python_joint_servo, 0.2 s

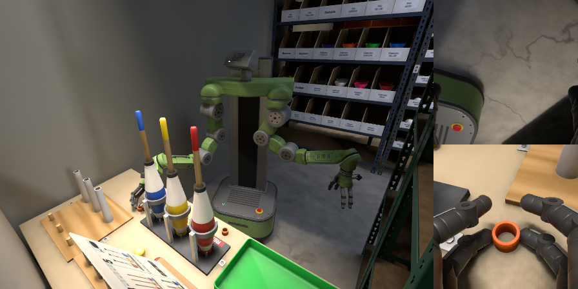R joints 27 -9 45 79 48 -68 79, 657 -377 630, 90 0 -44, 0 -100 0, 25, tips 18 -20 146, 18 21 146, -18 21 147, -18 -21 147. L joints 74 -29 83 53 129 137 -106, 187 561 513, 0 0 -100, 94 33 0, 126, tips 18 74 147, 18 -74 147, -18 -74 147, -18 74 147. Torso joints 338. Base. Camera 1274 258 1341, -84 -31 -45, -32 95 -5
right.servo_j([0.475, -0.149, 0.779, 1.382, 0.833, -1.181, 1.384])
right.gripper.move(0.025)
right.move_thumb(0.018, -0.020, 0.146)
right.move_index(0.018, 0.021, 0.146)
right.move_middle(-0.018, 0.021, 0.147)
right.move_ring(-0.018, -0.021, 0.147)
left.servo_j([1.289, -0.503, 1.456, 0.918, 2.243, 2.391, -1.857])
left.gripper.move(0.126)
left.move_thumb(0.018, 0.074, 0.147)
left.move_index(0.018, -0.074, 0.147)
left.move_middle(-0.018, -0.074, 0.147)
left.move_ring(-0.018, 0.074, 0.147)
torso.move(0.338)
base.move(0.000, 0.000, 0.000)

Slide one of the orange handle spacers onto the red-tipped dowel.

right.gripper.move(0.024)
right.move_thumb(0.018, -0.019, 0.147)
right.move_index(0.018, 0.019, 0.146)
right.move_middle(-0.018, 0.018, 0.146)
right.move_ring(-0.018, -0.018, 0.146)
